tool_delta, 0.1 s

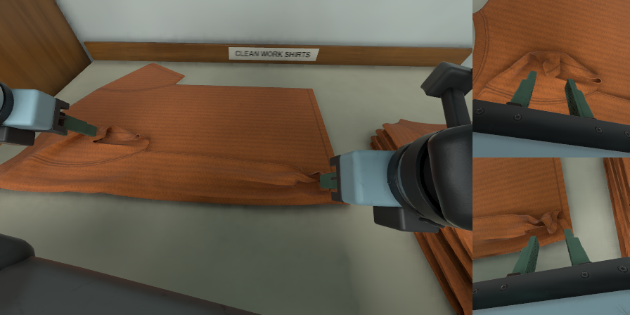R 160 238 143, 2 87 49, 100 0 -4, 42. L -307 246 263, 2 85 53, 100 0 -5, 47. Base. Head 12 52. Camera 1136, 0 78 62, 100 0 0

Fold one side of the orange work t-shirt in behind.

R499500502500500500500 L499500502500500500500 B500500500 E500500
